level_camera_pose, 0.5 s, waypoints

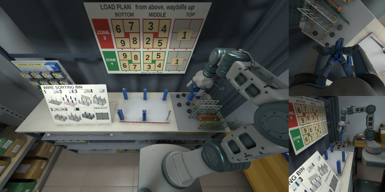R 330 450 435, 5 97 22, -99 2 15, 20, tips 0 -19 157, 20 0 157, 0 19 157, -20 0 157. Base. Camera 1552, 0 76 65, 100 0 0
R583613359505597522401502515020t500500500i500500500m500500500r500500500 B500500500

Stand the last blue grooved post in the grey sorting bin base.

R542607334502597522400501503005t500513494i480499490m500482490r518499491
